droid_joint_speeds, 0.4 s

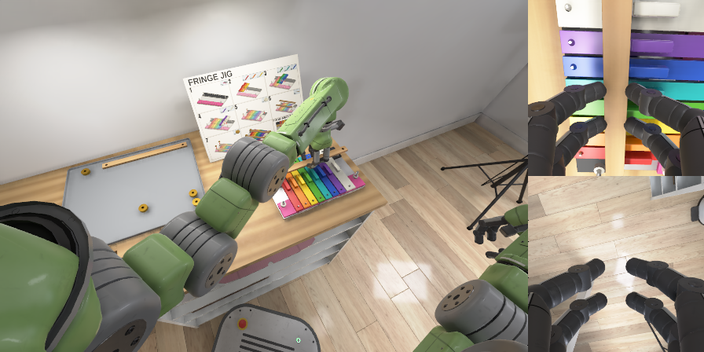R joints 40 -6 92 29 113 155 48, 423 -486 117, 0 0 -100, 91 42 0, 18, tips 18 -17 147, 18 17 146, -18 17 146, -18 -17 146. L joints -22 46 48 1 39 -116 98, 633 -23 77, 0 1 -100, -79 -61 0, 16, tips 18 15 146, 18 -17 146, -18 -16 146, -18 16 146. Torso joints 628. Base. Camera 106 14 665, 58 14 -81, 24 -97 0

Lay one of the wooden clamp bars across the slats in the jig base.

[0.00, 0.01, -0.01, 0.00, 0.00, 0.00, 0.00, 0.86, 0.000, 0.000, 0.000, 0.000, 0.000, 0.000, 0.000, 0.000, 0.000, 0.000, 0.000, 0.000, -0.01, 0.03, -0.04, 0.00, -0.01, 0.01, 0.00, 0.99, 0.000, 0.000, 0.000, 0.000, 0.000, 0.000, 0.000, 0.000, 0.000, 0.000, 0.000, 0.000, 0.000, 0.000, 0.000, 0.000]
